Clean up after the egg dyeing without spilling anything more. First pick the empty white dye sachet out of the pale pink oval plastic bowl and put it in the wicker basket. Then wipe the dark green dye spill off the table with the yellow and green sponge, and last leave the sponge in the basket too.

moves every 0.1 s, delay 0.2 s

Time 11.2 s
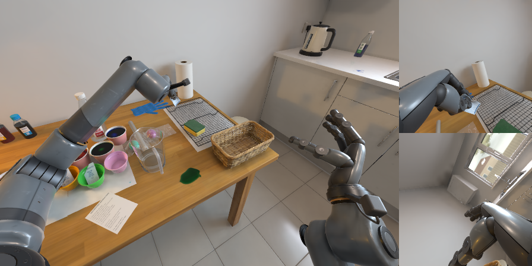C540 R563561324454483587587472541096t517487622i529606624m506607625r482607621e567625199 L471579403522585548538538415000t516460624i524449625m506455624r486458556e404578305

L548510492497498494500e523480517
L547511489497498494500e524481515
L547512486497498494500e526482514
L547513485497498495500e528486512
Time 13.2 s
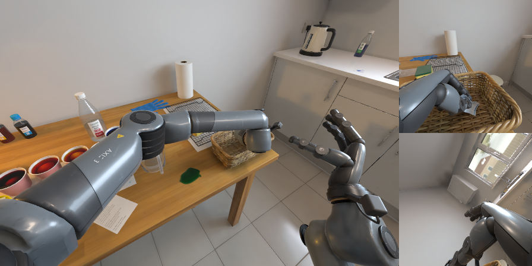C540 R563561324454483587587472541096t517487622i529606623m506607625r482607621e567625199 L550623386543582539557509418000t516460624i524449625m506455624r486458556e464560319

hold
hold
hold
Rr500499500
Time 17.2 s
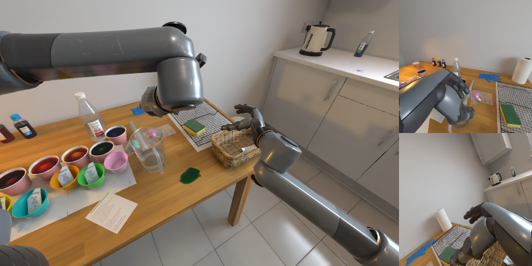C540 R523585370433542561558479579085t517496624i528597625m506597625r487540567e595599256 L468565352513581557594508466031t517477623i526430625m506430624r487459567e400523300

R468523532487508492500 L468497487499492500500
R469523530488509492500 L479499492499494500500
R471522529489509492500 L489499496
R474521526490509493500e452482525
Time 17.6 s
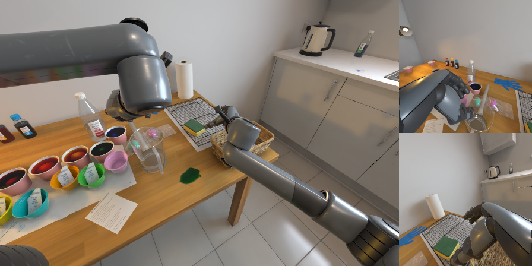C540 R510596385444561556562487577085t517496624i528597625m506597625r487540567e580593275 L450563345505582558598508480031t517477623i526430625m506430624r487459567e390524289

R480516518493507495500
R485510511495505496500
R492505506497503498500
hold
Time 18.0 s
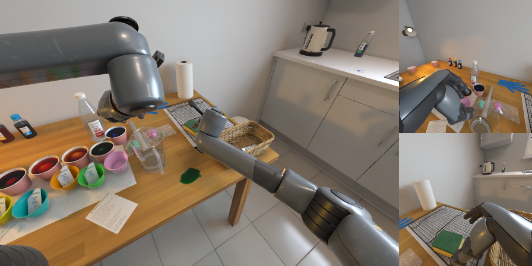C540 R500605396458574552570491571085t517496624i528597625m506597625r487540567e561586285 L448563344503582557598508482031t517477623i526430625m506430624r487459567e388524287

hold
hold
R497507505
R494515512
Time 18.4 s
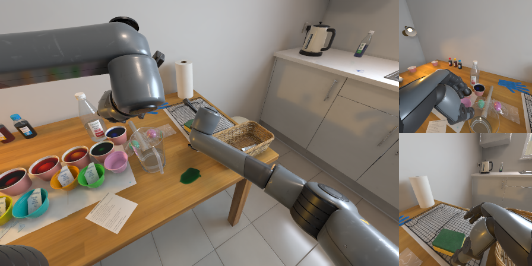C540 R498607398461576551572491569085t517496624i528597625m506597625r487540567e556584287 L448563344503582557598509482031t517477623i526430625m506430624r487459567e388524287

R493522518500501500500
R492526520
R491529518e468489503
R492530514e466488502
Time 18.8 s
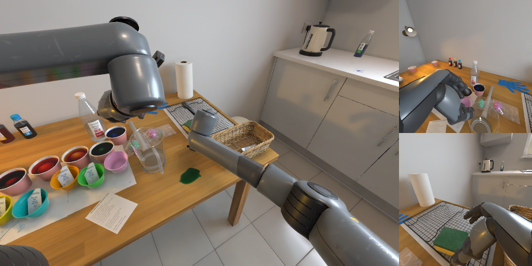C540 R496613403461577551572491569085t517496624i528597625m506597625r487540567e550584288 L448563344503582557598509482031t517477623i526430625m506430624r487459567e388524287

R495523510e469491498
R497515505e474495496
R499506502e485497497
Re495499499
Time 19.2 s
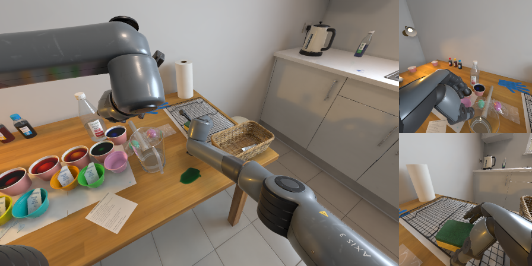C540 R492625409461576551572491569085t517496624i528597625m506597625r487540567e535579288 L448563344503582557598509482031t517477623i526430625m506430624r487459567e388524287

hold
hold
Rt500501500i500499500m500498500
R500500500t500507500i499493500m500492500
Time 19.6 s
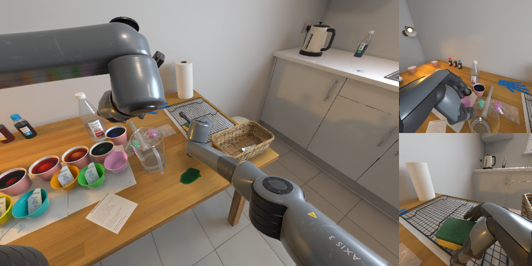C540 R492627410461576551572491568085t517496624i528597625m506597625r487540567e531579287 L448563344503582557598509482031t517477623i526430625m506430624r487459567e388524287

Rt500510500i499490500m500488500
Rt500510500i499490500m500488500
Rt500509500i499490500m500494500
Rt500508500i500497500m500495500
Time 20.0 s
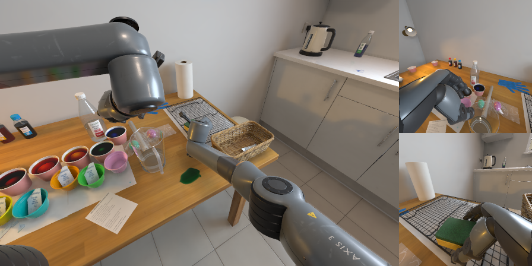C540 R492627410461576551572491568072t517502624i528591625m506590625r487540567e531579287 L448563344503582557598509482031t517477623i526430625m506430624r487459567e388524287

Rt500502500i500497500m500496500
Rt500502500i500497500
Rt500502500
Ri500497500
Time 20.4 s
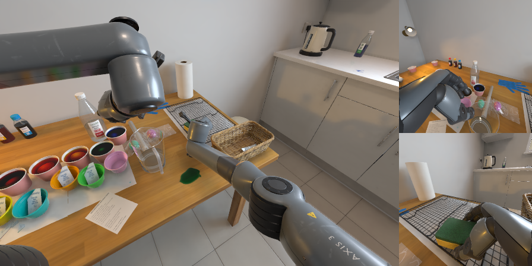C540 R492627410461576551572491568059t517509624i527584625m506583625r487540567e531579287 L448563344503582557598509482031t517477623i526430625m506430624r487459567e388524287

hold
hold
hold
hold
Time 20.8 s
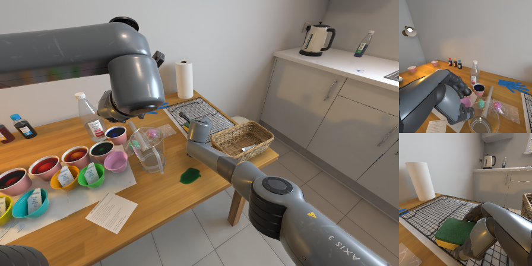C540 R492627410461576551572491568058t517508624i527582625m506582625r487540567e531579287 L448563344503582557598509482031t517477623i526430625m506430624r487459567e388524287

Rt500505499i500497499m500496499r500500499
Rt501519498i499490499m500490498r500500497
Rt502532495i499484498m500483496
Rt502531494i499483498m500483496r500500497
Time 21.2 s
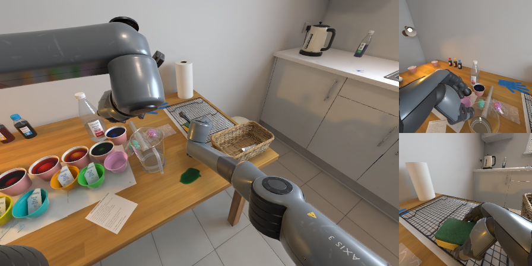C540 R492627410461576551572491568057t517509624i527582625m506582625r487540567e531579287 L448563344503582557598509482031t517477623i526430625m506430624r487459567e388524287

Rt501520496r500500497
Rt501509498i499490499m500491499r500500497
R500498500t500504500i499493499m500494500r500500497
R500490498t500502500i500495499m500496500r500500497e518497506
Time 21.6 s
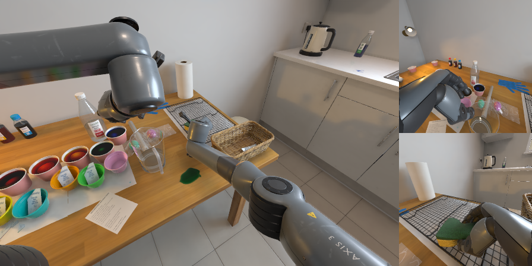C540 R492627410461576551572491568028t517527622i526572624m506570623r487540563e531579287 L448563344503582557598509482031t517477623i526430625m506430624r487459567e388524287

R500482494t500503500m500496500e533493510
R499478484500499500500t501503500i500496500r500501498
R497477474500497500500t501503500m500497500r500502500
R496481464500495500500i500497500r500501502
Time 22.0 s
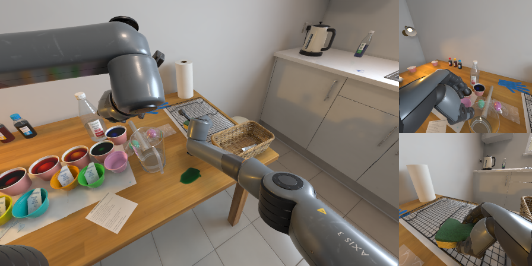C540 R492622409461576552572491568033t516520623i526571624m506570624r487540559e538577289 L448563344503582557598508482031t517477623i526430625m506430624r487459567e388524287

R495486457499494500500t500504499r500500503e544505495 L500500499
R495491453499494501500r500499503e539510491
R496495452500495501500r500499503
R499501453500495500500
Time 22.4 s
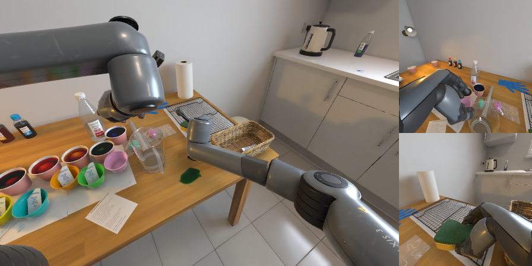C540 R490614394458576549568491573038t516516624i526571625m506570625r487542560e559578289 L448563344503582557598508482031t517477623i526430625m506430624r487459567e388524287

R502506453500495500500t501506500m500497499r500500502e529511486
R505512453499495500500r500500502
R507515454499496500500
R507522460500497500500e521514482
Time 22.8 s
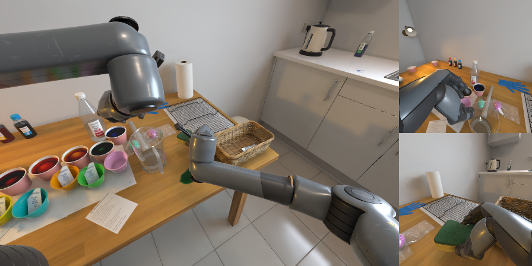C540 R489614373454576546563491577040t516515624i526571625m506570625r487541563e573584283 L448563344503582557598508482031t517477623i526430625m506430624r487459567e388524287

R506529468500497500500e516513483
R505531479e509513486
R503529489e503512490
R502523496r500500501e500508494
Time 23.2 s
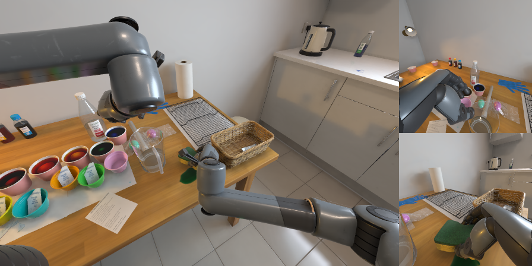C540 R492623355452576544559491580041t516514624i526571625m506571625r487541565e582590276 L448563344503582557598508482031t517477623i526430625m506430624r487459567e388524287

R501516498
R501507499
R500504499499500500500
hold
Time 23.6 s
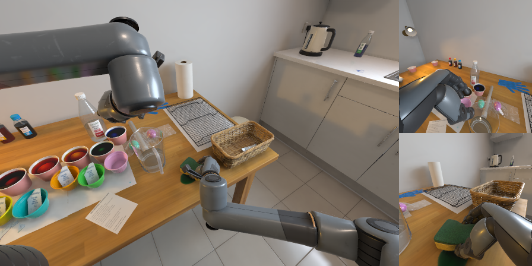C540 R493633352452576544558491581041t516514624i526572625m506571625r487541566e583594272 L448563344503582557598509482031t517477623i526430625m506430624r487459567e388524287

hold
R497503486
R493502473
R484502469e494509497
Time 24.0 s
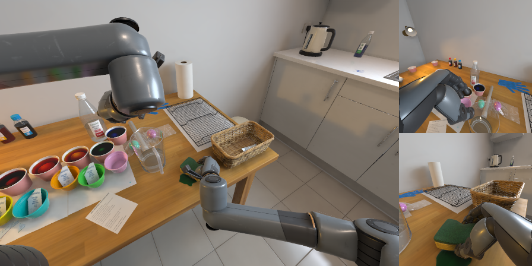C540 R493633352452576544558491581041t516514624i526572625m506571625r487541566e583594272 L448563344503582557598509482031t517477623i526430625m506430624r487459567e388524287

R476502474e486508503
R475502487e482506506
R480502502
R491502517
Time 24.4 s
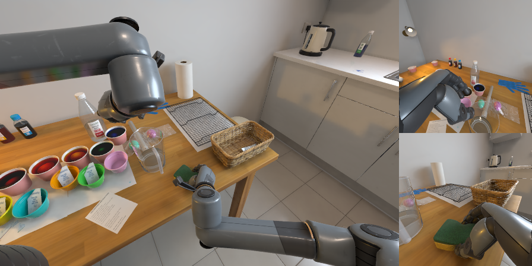C540 R487633341452576544558491581042t516514624i526572625m506572625r487541566e580597271 L448563344503582557598509482031t517477623i526430625m506430624r487459567e388524287

R503502527
R516502530e506491504
R524502526e514490501
R525502513e517494496
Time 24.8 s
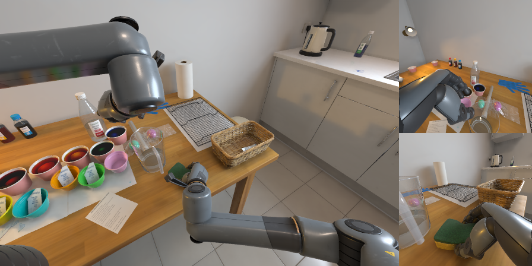C540 R483633346452576543558491581040t516514624i526572625m506569625r487541566e576597274 L448563344503582557598509482031t517477623i526430625m506430624r487459567e388524287

R520502499e516498492
R509502484e511502491
R497502474e504506493
R485502474e494508497
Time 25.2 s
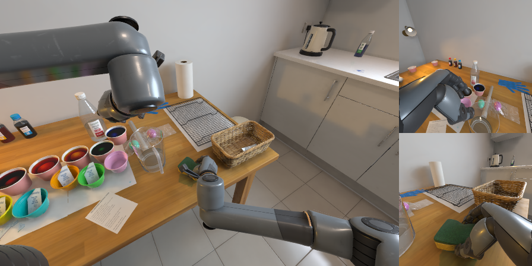C540 R492633352451576543558491581041t516514624i526572625m506570625r487541566e582594273 L448563344503582557598509482031t517477623i526430625m506430624r487459567e388524287

R479502480e486508502
R480502492
R486502504
R495502513
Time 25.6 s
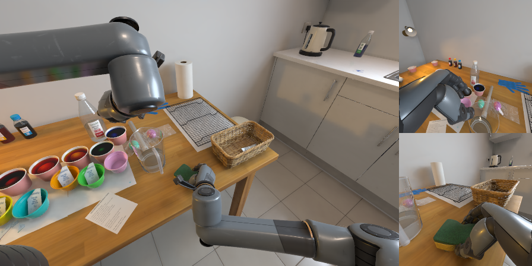C540 R487633342452576544558491581042t516514624i526572625m506572625r487541566e580597271 L448563344503582557598509482031t517477623i526430625m506430624r487459567e388524287

R504502518
R510502518
R514502515e508493501
R514502508
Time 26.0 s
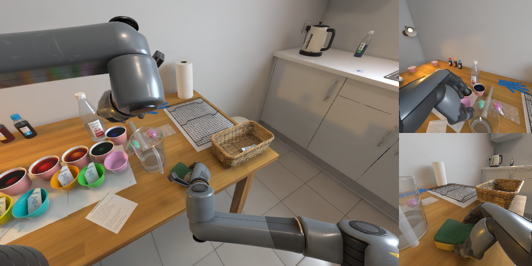C540 R485633346452576543558491581040t516514624i526572625m506569625r487541566e577597273 L448563344503582557598509482031t517477623i526430625m506430624r487459567e388524287

R512502501
R508502499
hold
R501502500
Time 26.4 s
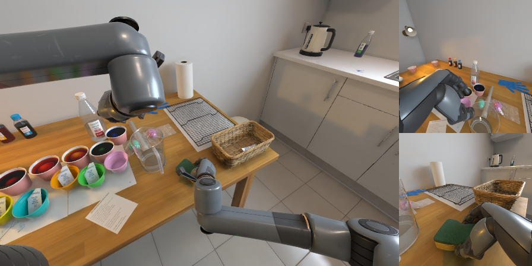C540 R490633349451576543558491581040t516514624i526572625m506569625r487541566e581595273 L448563344503582557598509482031t517477623i526430625m506430624r487459567e388524287

hold
R501500500
R502490501499499500500
R504478502500498500500
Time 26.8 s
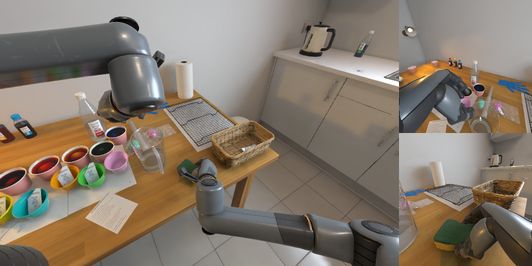C540 R490633349451576543558491581041t516514624i526572625m506570625r487541566e581595272 L448563344503582557598509482031t517477623i526430625m506430624r487459567e388524287

R504463503500497500500e510482507
R505454504500496499500e512476509
R505448504500495499500e513474508
R507447504500494499500e513474506 L500500500
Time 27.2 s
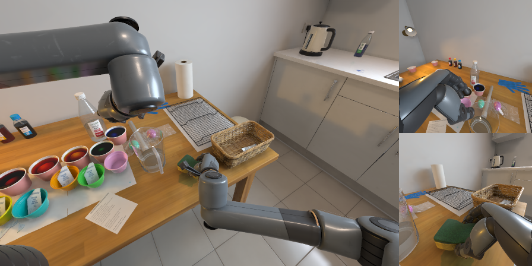C540 R492624350450576542556491582041t516514624i526572625m506570625r487541566e584591273 L448563344503582557598509482031t517477623i526430625m506430624r487459567e388524287

R510447506500492499500e516472503
R513453508500490499500e518471500
R517467512500486499500e522475493
R521482515500483499500e525478487
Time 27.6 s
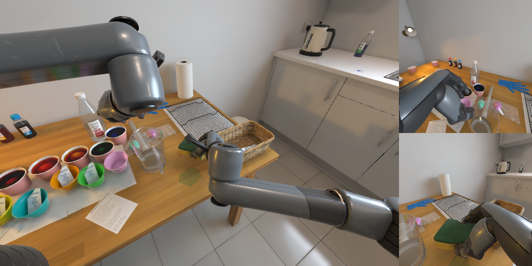C540 R495601352448577537547491588041t516514624i526572625m506571625r487541566e590579276 L448563344503582557598508482031t517477623i526430625m506430624r487459567e388524287

R524493517500482499500
R525498517500482499500
R525500517500482499500
R524500516500482499500
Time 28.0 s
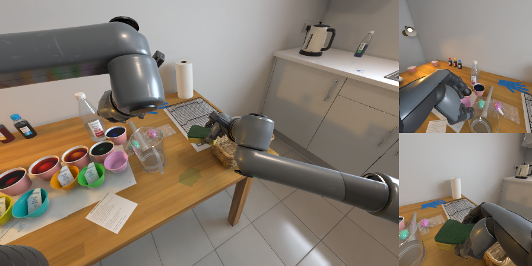C540 R503591358442578523525490596041t516514624i526572625m506571625r487541566e600569272 L448563344503582557598509482031t517477623i526430625m506430624r487459567e388524287

R524500516500481499500
R524500517500482498500
R525500518500482498500
R523500517500482498500
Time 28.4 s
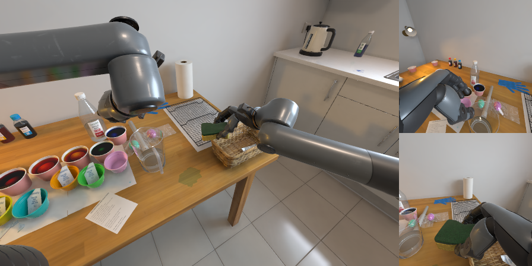C540 R514591364439579506497490599041t516514624i526572625m506571625r487541566e605559269 L448563344503582557598509482031t517477623i526430625m506430624r487459567e388524287

R522499516500481498500
R522501515500481498500
R522510515500482499500
R521522515500484499500
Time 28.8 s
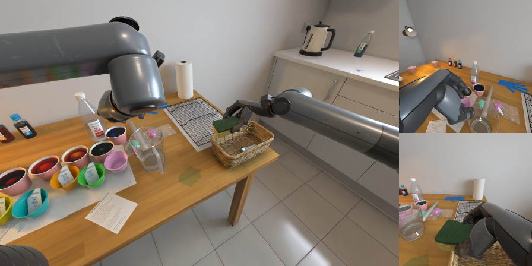C540 R525591372442581490470490595041t516514624i526572625m506571625r487541566e601556273 L448563344503582557598509482031t517477623i526430625m506430624r487459567e388524287

R515538511500489499500
R509548506
R506552503500499499500
R506550503e486517503
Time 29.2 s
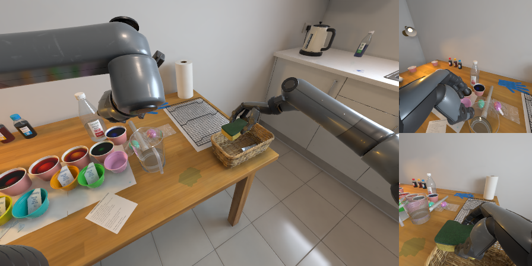C540 R533600377446581476449491585041t516514624i526572625m506571625r487541566e590563281 L448563344503582557598509482031t517477623i526430625m506430624r487459567e388524287

R504542503
R503533502
R502524501
R502515501
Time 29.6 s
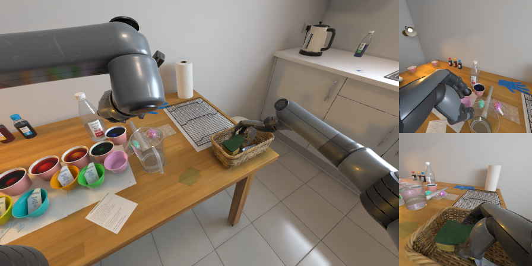C540 R535622378447581476448491585041t516514624i526572625m506571625r487541566e583572283 L448563344503582557598509482031t517477623i526430625m506430624r487459567e388524287

R501507500
R500502500
hold
hold
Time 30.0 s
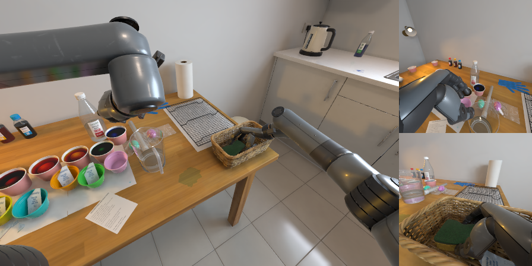C540 R536629378447581476448492585041t516514624i526572625m506571625r487541566e580575284 L448563344503582557598509482031t517477623i526430625m506430624r487459567e388524287

Rt500506500i500499500m500499500
Rt500499500i501506500m500507500
Rt501493500i501515500m500516500r500500501
Rt501491499i501515499m500516498
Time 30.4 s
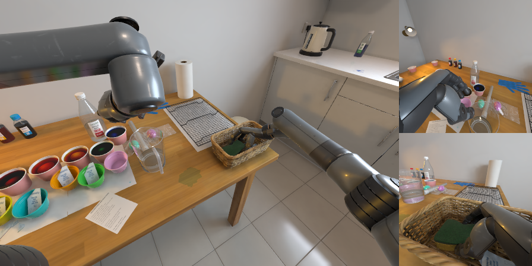C540 R536629378447582476448492585042t516514624i526572625m506571626r487541566e580575284 L448563344503582557598509482031t517477623i526430625m506430624r487459567e388524287

Rt501492499i501512499m500513498
Rt500495499
Rt500499500i500501500
Rm500502500
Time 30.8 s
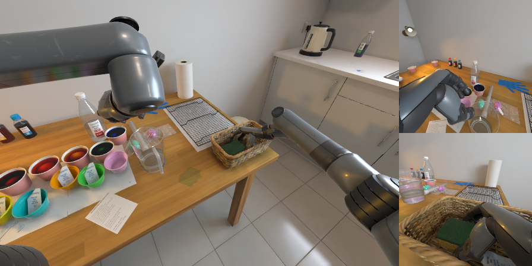C540 R536629378447582476448492585067t517505624i527589625m506588624r487541567e580575284 L448563344503582557598509482031t517477623i526430625m506430624r487459567e388524287

R501494500m500501500
R501484501m500499500
R503473502m500498500
R505462503
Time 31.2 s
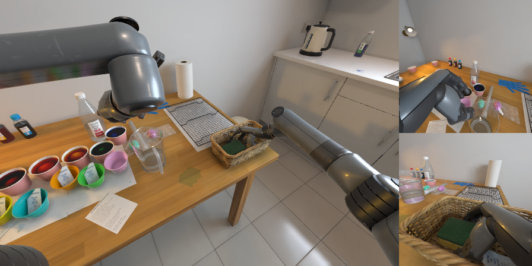C540 R536628378447581476448492585071t517503623i527590625m506592624r487541567e580574284 L448563344503582557598509482031t517477623i526430625m506430624r487459567e388524287

R508455504e509478501
R511454506e504476502
R513455508e498477504
R513459509e492477506
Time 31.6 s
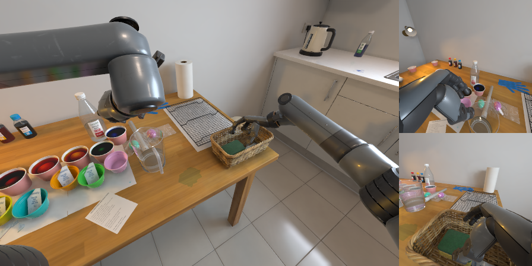C540 R538613380447582476448492585070t517504623i527590625m506591624r487541567e584568284 L448563344503582557598509482031t517477623i526430625m506430624r487459567e388524287

R512467508
R509476506
R506486503
R503495501
